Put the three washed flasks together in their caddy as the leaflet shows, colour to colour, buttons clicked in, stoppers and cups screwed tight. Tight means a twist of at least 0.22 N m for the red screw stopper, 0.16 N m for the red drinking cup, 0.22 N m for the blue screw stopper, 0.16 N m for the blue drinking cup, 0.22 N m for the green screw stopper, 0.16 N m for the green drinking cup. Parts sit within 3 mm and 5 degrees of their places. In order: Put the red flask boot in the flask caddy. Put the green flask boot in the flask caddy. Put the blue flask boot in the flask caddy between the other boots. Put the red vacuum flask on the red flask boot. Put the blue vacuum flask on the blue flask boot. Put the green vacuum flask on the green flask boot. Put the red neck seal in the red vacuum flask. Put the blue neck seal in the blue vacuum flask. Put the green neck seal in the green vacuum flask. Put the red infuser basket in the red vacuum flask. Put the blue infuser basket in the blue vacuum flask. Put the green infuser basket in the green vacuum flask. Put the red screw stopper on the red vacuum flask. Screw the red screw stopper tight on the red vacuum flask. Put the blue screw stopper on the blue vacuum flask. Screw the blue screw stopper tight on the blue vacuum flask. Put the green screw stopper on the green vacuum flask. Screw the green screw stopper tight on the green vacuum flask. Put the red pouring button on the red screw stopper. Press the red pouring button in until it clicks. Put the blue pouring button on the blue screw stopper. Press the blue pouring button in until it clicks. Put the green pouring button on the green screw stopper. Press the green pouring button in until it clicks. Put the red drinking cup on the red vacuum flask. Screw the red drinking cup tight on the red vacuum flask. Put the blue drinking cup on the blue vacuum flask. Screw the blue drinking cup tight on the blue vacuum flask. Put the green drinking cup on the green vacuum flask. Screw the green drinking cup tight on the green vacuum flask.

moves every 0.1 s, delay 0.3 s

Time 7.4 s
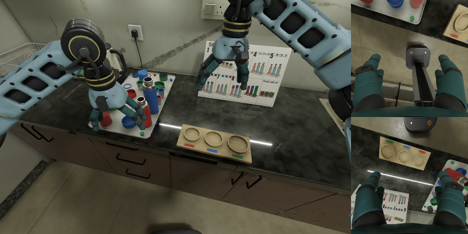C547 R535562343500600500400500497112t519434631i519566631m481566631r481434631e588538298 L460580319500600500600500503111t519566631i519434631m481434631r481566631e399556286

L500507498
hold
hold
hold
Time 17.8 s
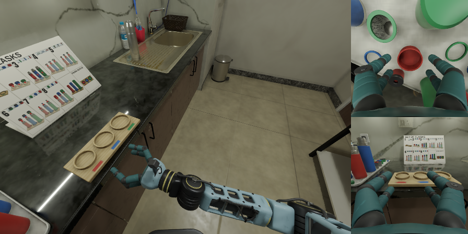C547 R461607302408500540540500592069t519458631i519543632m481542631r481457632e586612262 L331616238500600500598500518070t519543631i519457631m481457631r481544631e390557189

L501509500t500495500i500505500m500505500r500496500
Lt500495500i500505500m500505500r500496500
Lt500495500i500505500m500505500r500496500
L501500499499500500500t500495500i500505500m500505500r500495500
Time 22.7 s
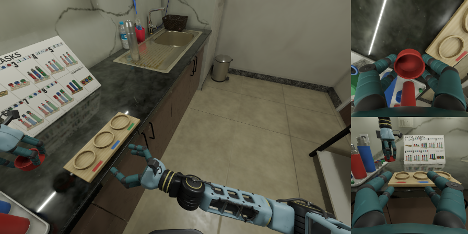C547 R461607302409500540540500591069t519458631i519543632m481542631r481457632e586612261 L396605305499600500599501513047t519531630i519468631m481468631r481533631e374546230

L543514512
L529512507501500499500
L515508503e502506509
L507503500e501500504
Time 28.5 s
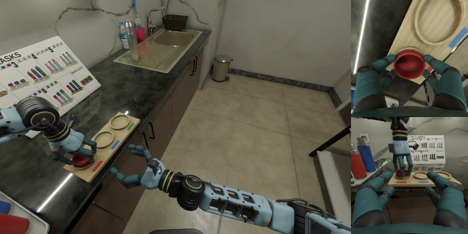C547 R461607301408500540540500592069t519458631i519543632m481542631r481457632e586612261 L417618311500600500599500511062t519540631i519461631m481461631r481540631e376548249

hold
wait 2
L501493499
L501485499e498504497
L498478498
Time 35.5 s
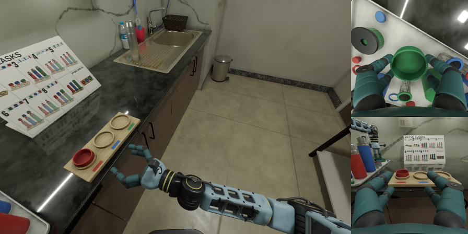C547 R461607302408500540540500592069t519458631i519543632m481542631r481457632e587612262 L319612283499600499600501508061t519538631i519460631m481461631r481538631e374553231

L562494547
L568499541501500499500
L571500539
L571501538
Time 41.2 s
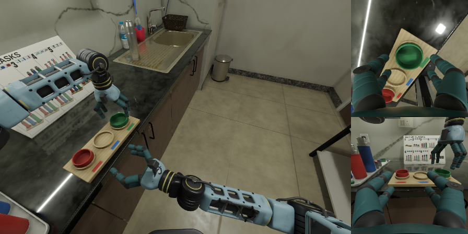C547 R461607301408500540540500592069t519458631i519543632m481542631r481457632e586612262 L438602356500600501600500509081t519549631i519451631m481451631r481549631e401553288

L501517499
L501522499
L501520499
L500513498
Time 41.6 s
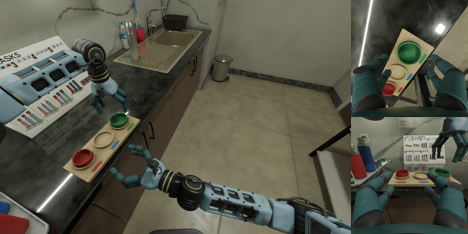C547 R461607301408500540540500592069t519458631i519543632m481542631r481457632e586612262 L437603356500600500600500509081t519549631i519451631m481451631r481549631e401553288

hold
hold
L501499499
hold
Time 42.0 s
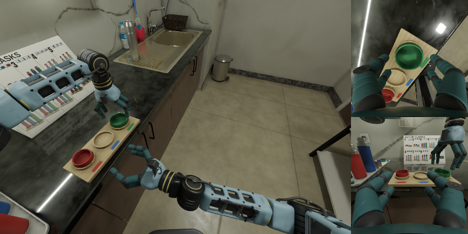C547 R461607301408500540540500592069t519458631i519543632m481542631r481457632e586612261 L438608356500600500600500509081t519549631i519451631m481451631r481549631e401555288

B499500500
B491500500
B477500500
B461499500
B451499500
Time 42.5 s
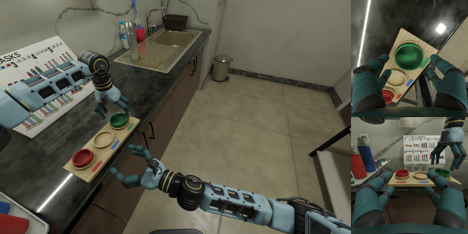C547 R461607301408500540540500592069t519458631i519543632m481542631r481457632e586611260 L438608356500600500600500509081t519549631i519451631m481451631r481549631e401555287

B447499500
B450499500
B459499500
B473499500
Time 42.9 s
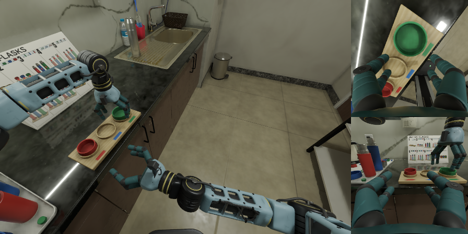C547 R461607301408499540540500592069t519458631i519543632m481542631r481457632e586612262 L437607356500600501600500509081t519549631i519451631m481451631r481549631e401555289

hold
hold
hold
R500500500
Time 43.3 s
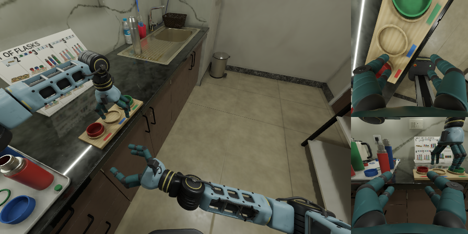C547 R461607302409499540540500591069t519458631i519543632m481542631r481457632e586612263 L438608357500600501600500509081t519549631i519451631m481451631r481549631e402556290

hold
hold
hold
hold
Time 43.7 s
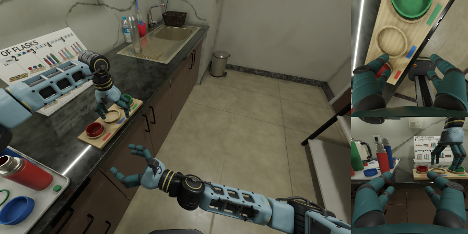C547 R461607301408500540540500592069t519458631i519543632m481542631r481457632e586611261 L438608356500600500600500509081t519549631i519451631m481451631r481549631e401555288

hold
hold
hold
L498492493
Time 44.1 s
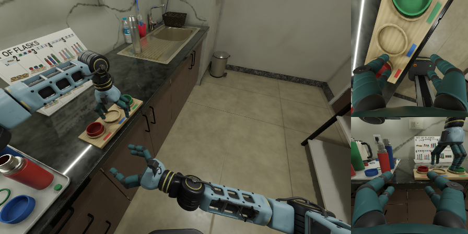C547 R461607301408500540540500592069t519458631i519543632m481542631r481457632e586612261 L438608356500600500600500509081t519549631i519451631m481451631r481549631e401555288

L495485486500499500500
L488479472500493500500
L481476459500486500500
L475473447500478500500
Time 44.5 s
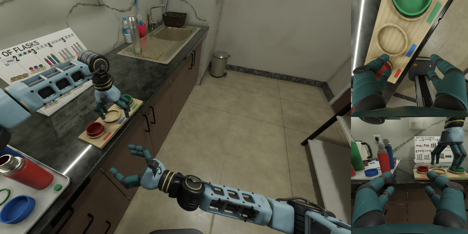C547 R461607301408500540540500592069t519458631i519543632m481542631r481457632e586612261 L437606354500600500600500509081t519549631i519451631m481451631r481549631e399555287

L473472440499472500500
L471473437499466500500
L471473436498463500500
L470474436498461500500
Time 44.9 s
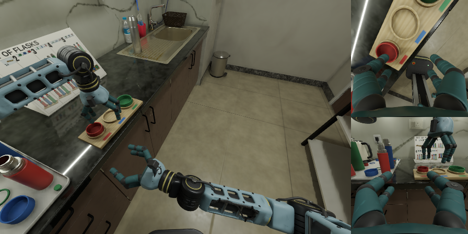C547 R461607301408500540540500592069t519458631i519543632m481542631r481457632e586612262 L429597337500600502595499532081t519549631i519451631m481451631r481549631e387552273

L469475435498460500500
L468476435498459500500
L468476435498458500500
L467477436498458499500
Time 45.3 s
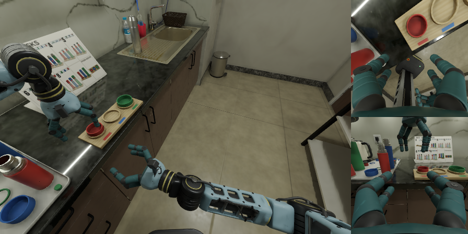C547 R461607301408500540540500592069t519458631i519543632m481542631r481457632e586612262 L419589318500600502574499567081t519549631i519451631m481451631r481549631e376550252

L465479437498458499500e501505432
L462482438498457499500e510507430
Re499501499 L459488440498457500500e517499427
L457499445498457500500e527486426
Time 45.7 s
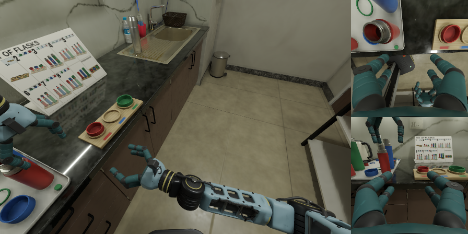C547 R461607302408500540540500592069t519458631i519543632m481542631r481457632e586612262 L406580292500600502525498597081t519549631i519451631m481451631r481549631e374551227

L457510452498458501500e533478431
L464523465498462501500e530480449
L472535479499466501500
L484550494499471501500
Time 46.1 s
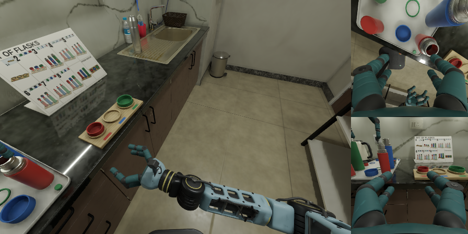C547 R461607302408500540540500592069t519458631i519543632m481542631r481457632e586612262 L393578275501600501478499598081t519549631i519451631m481451631r481549631e383548200

L494559505500475501500
L502561510500484501500e495498507
L506556510e492501511
L505544507e493501509
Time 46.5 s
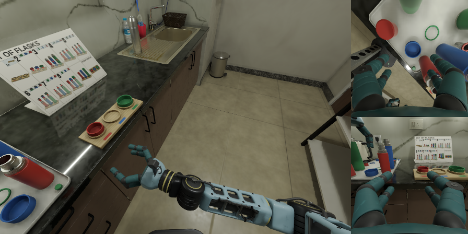C547 R461607302408500540540500592069t519458631i519543632m481542631r481457632e586612262 L383593268501600500441501580081t519549631i519451631m481451631r481549631e388544193

L504530503e495502508
L502516501e498500502
L502506500e499501501
hold
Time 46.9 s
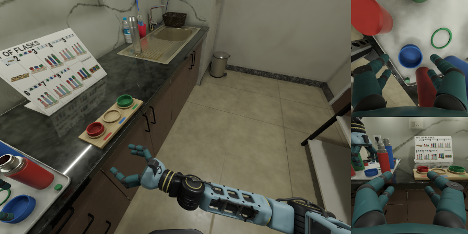C547 R461607302408500540540500592069t519458631i519543632m481542631r481457632e586612262 L384613271500600499433501574081t519549631i519451631m481451631r481549631e385544196

hold
hold
L500508500500499500500t500495500i500505500m500505500r500496500
L500516501
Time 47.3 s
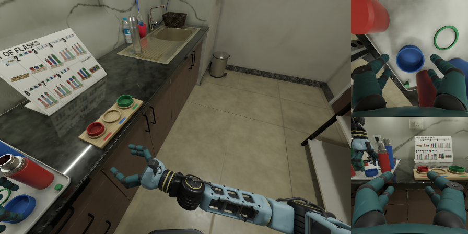C547 R461608302408500540540500592069t519458631i519543632m481542631r481457632e586612262 L384615272500600500433500574081t519549631i519451631m481451631r481549631e385545197

L500519501m500505500
L501515500t500495500i500505500m500505500r500496500
L501508499t500495500i500505500m500505500r500496500
Lt500495500i500505500m500505500r500496500
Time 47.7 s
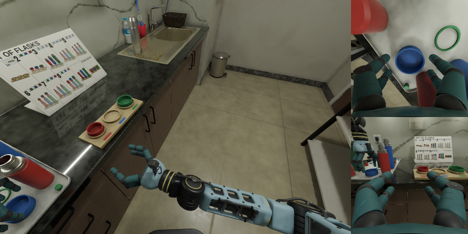C547 R461608302408500540540500592069t519458631i519543632m481542631r481457632e586612262 L384619272500600500432500573073t519544631i519455631m481455631r481546631e384545198

L501500499t500495500i500505500m500505500r500496500
Lt500495500i500505500m500505500r500496500
Lt500495500i500505500m500505500r500496500
Lt500495500i500505500m500505500r500496500
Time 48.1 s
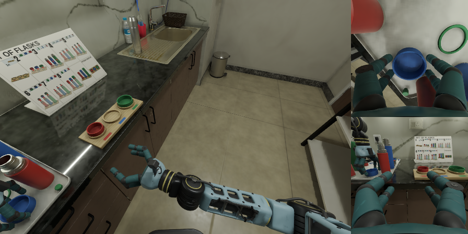C547 R461607302408500540540500592069t519458631i519543632m481542631r481457632e586612262 L384622272500600500432500573062t519539631i519460631m481461631r481542631e384545199

Lt499500500i500500499m500500499r500496500
L501498499m500499500r500495500
L501494499r500500499
L501489499t500495500i500508500m500508500r500495500
L501484500t500491499i500515499m500516499r500489499
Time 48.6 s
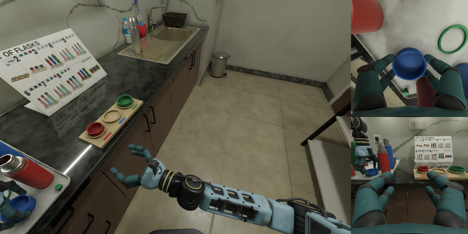C547 R461608302408500540540500592069t519458631i519543632m481542631r481457632e586612262 L384622272500600500432500573058t519537631i519462631m481462631r481538631e384545199

L501483500t500487498i500520498m500520497r500483498
L501487499i500517498
L501493499t500488498m500517497r500483497
hold
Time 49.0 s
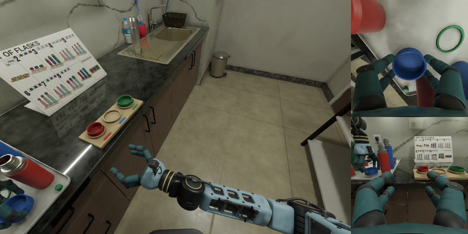C547 R461608302408500540540500592069t519458631i519543632m481542631r481457632e586612262 L384618272500600500432500573055t518536631i519464631m481464631r481537631e385544198

Lr500484497
hold
L501498499
L501490498
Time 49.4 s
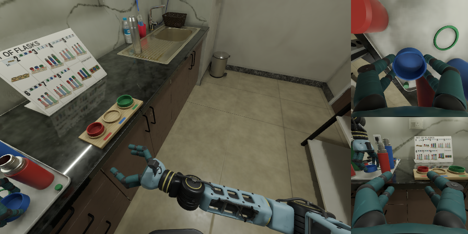C547 R461608302408500540540500592069t519458631i519543632m481542631r481457632e586612262 L384615272500600500432500573054t519535631i519464631m481464631r481536631e385544197

L501479497e504502493
L500463494e507502488
L500450491e508503488
L506442490e507500490
L514440494e501501498
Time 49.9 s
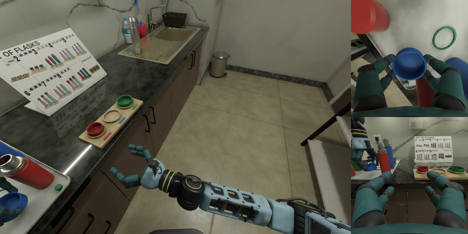C547 R461607302408500540540500592069t519458631i519543632m481542631r481457632e586612262 L384611271500600500432500573054t519535631i519464631m481464631r481536631e386544195

L527444505
L539451517e482492529
L547463531e474489548
L549477543
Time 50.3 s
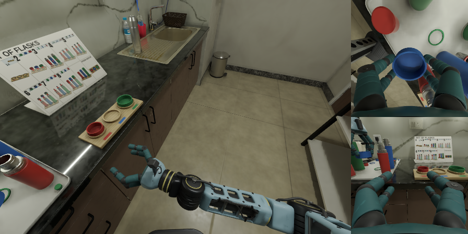C547 R461607302408500540540500592069t519458631i519543632m481542631r481457632e586612262 L388587270499600501432499573054t519535631i519464631m481464631r481536631e387544194

L546493553500499499500
L540506560
L533515565
L527521567
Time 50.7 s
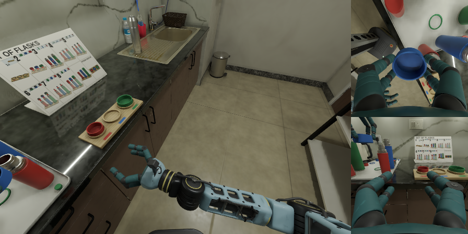C547 R461607302409500540540500591069t519458631i519543632m481542631r481457632e586612262 L404578283499600500432499573054t519535631i519464631m481464631r481536631e377543216

L523523568e508531577
L520524568
L518524568
L517525568501499500500
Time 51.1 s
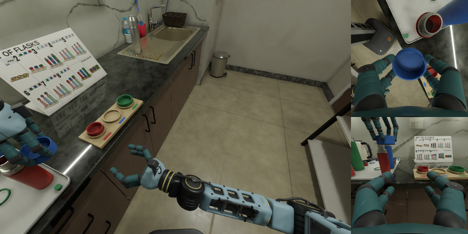C547 R461607301409500540540500591069t519458631i519543632m481542631r481457632e586612261 L414584307500600499431501573054t519535631i519464631m481464631r481536631e375554247

L516525568
L516526569
L515527568
L515528566
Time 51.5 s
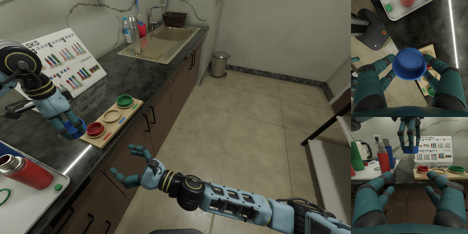C547 R461607301409500540540500591069t519458631i519543632m481542631r481457632e586612261 L419593332501600498431502572054t519535631i519464631m481464631r481536631e384561269

L513529559
L511529549
L507527533
L504522519
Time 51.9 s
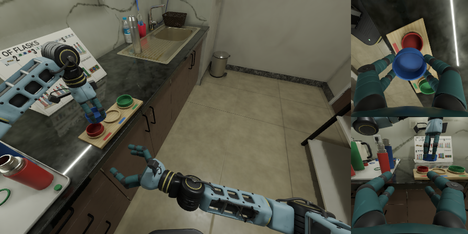C547 R461607301409500540540500591069t519458631i519543632m481542631r481457632e586612261 L423602353501600497431503572054t519535631i519464631m481464631r481536631e400564286

L502514508
L501506502
hold
hold
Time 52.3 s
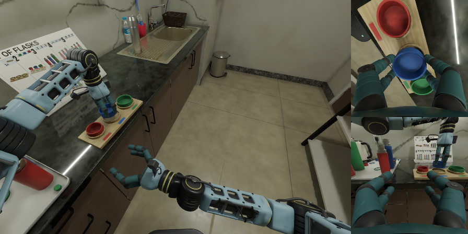C547 R461607301409500540540500591069t519458631i519543632m481542631r481457632e586612261 L425611365501600498431502572054t519535631i519464631m481464631r481536631e408565291

L501499499501500501500
hold
hold
hold
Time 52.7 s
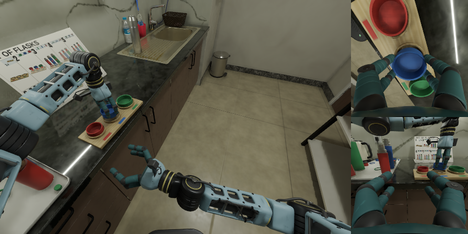C547 R461607301408500540540500592069t519458631i519543632m481542631r481457632e586612261 L425612365500600500431500572054t519535631i519464631m481464631r481536631e408565291

hold
L501503498
L500507498501500500500
L500512498
L500513499
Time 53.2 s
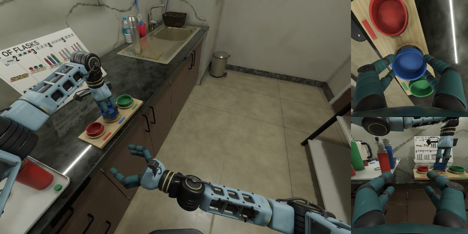C547 R461607301408500540540500592069t519458631i519543632m481542631r481457632e586612261 L425613365500600500431500572054t519535631i519464631m481464631r481536631e407565291

L501511499
L501507499
hold
hold
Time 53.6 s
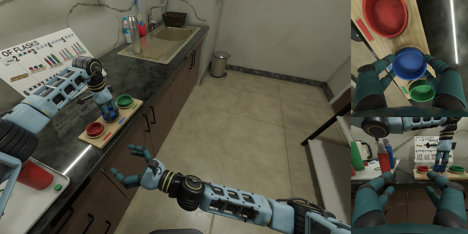C547 R461607301408500540540500592069t519458631i519543632m481542631r481457632e586612261 L425617365500600501431499572054t519535631i519464631m481464631r481536631e407567290

hold
Le500497501
L501500499e499491502
Le497486501
Le497484501
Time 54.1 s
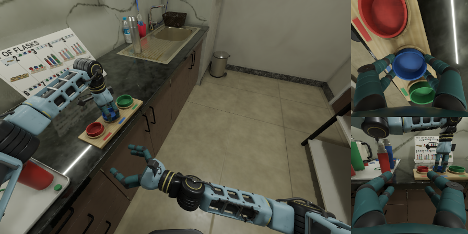C547 R461607301408500540540500592069t519458631i519543632m481542631r481457632e586612261 L425618365500600501431499572054t519535631i519464631m481464631r481536631e407567290

hold
hold
hold
hold
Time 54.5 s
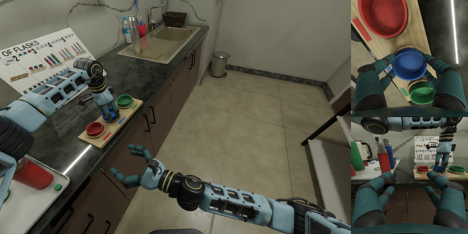C547 R461607301408500540540500592069t519458631i519543632m481542631r481457632e586612261 L425618365500600501431499572054t519535631i519465631m481465631r481536631e406562291

Lt500495499i500509499m500509499r500492499
Lt500501500i500501500m500501500r500499500
Lt500502500i500498500m500498500r500502500
Lt500504500i500496500m500496500r500504500
Lt500510500i500489500m500489500r500510500
Lt500512500i500488500m500488500r500512500
Lt500508500i500492500m500492500r500508500
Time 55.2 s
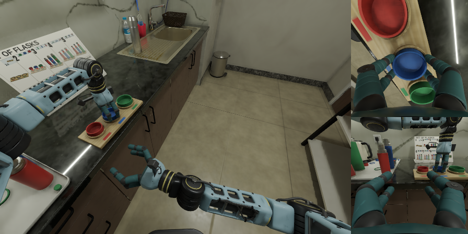C547 R461607301408500540540500592069t519458631i519543632m481542631r481457632e586612261 L425618365500600501431499572058t519537631i519463631m481463631r481538631e406562291

Lt500502500i500497500r500503500
hold
L500498499m500501500r500499500
L500493499
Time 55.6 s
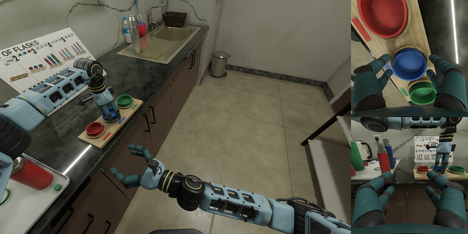C547 R461607301408500540540500592069t519458631i519543632m481542631r481457632e586612261 L425618365500600501431499572078t519548631i519453631m481453631r481548631e406562290

L501484498
L500475495
L496469489e489486494
L490465476500502500500
L482464460500506500500
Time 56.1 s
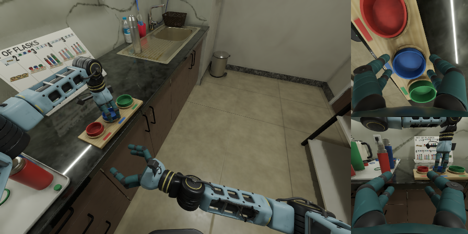C547 R461607301408500540540500592069t519458631i519543632m481542631r481457632e586612261 L425615365500600501431499572078t519547631i519453631m481453631r481547631e405560290

L476464447499510500500
L471464439499514500500
L470465436499516500500
L470466434498516500500
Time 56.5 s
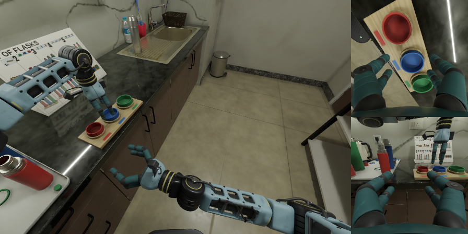C547 R461607301408500540540500592069t519458631i519543632m481542631r481457632e586612261 L421603355499600502434498575078t519547631i519453631m481453631r481547631e393556280

L471466434498516500500
L471467434498517500500
L470469433498517500500
L468472432498517500500
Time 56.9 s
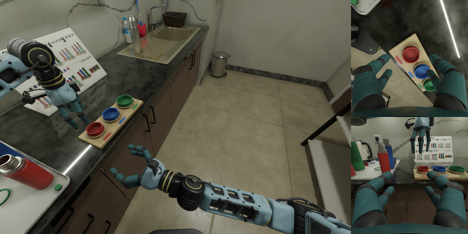C547 R461607301408500540540500592069t519458631i519543632m481542631r481457632e586612261 L410590333499600503449497586078t519547631i519453631m481453631r481547631e380553261

L468479434498515500500
L469489439498513500500
L474499450498509500500
L481506465498505500500e503502461
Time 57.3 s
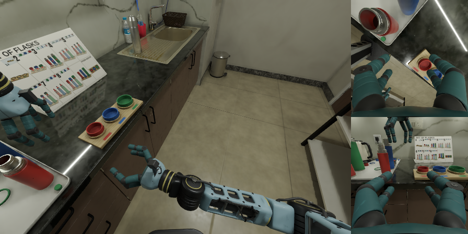C547 R461607301408500540540500592069t519458631i519543632m481542631r481457632e586612262 L398579307500600503470497595078t519547631i519453631m481453631r481547631e374550237

L489508480
L496505491
hold
hold
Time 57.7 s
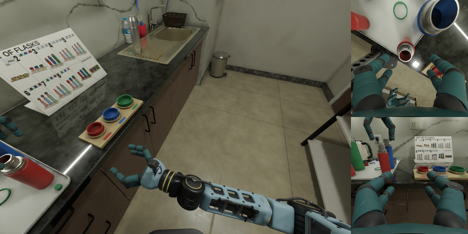C547 R461607302408500540540500592069t519458631i519543632m481542631r481457632e586612262 L390580293500600502478498597078t519547631i519453631m481453631r481547631e375550222

hold
L499512498t500495500i500505500m500504500r500495500
L498524498499501500500
L499531498t500495500m500504500
